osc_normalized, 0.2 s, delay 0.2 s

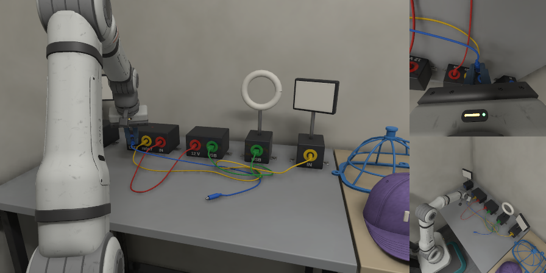R 583 282 88, 34 22 -91, -55 84 0, 11. Base. Camera -197 -316 417, 87 38 -32, 40 -92 -2

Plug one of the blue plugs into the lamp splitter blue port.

[0.080, 0.163, -0.016, 0.000, 0.001, -0.276, 1.00, 0.000, 0.000, 0.000]
